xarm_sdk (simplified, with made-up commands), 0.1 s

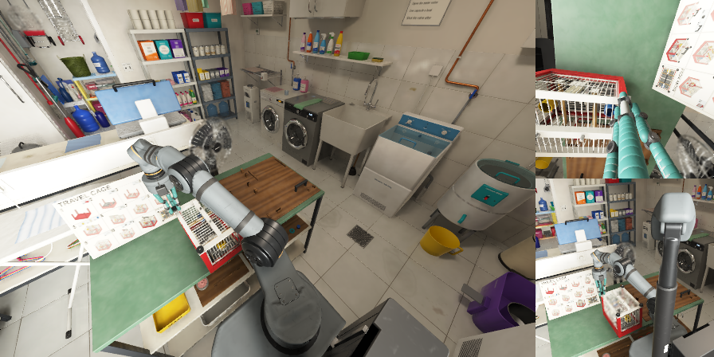R 674 127 213, -1 0 -100, 60 80 -1, 23. Base. Camera 5 116 847, 59 -47 -66, -62 -78 0
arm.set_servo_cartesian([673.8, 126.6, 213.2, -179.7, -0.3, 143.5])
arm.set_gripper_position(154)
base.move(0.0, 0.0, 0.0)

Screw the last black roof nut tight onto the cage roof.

arm.set_servo_cartesian([675.3, 127.0, 213.2, -179.8, 0.2, 115.5])
arm.set_gripper_position(3)
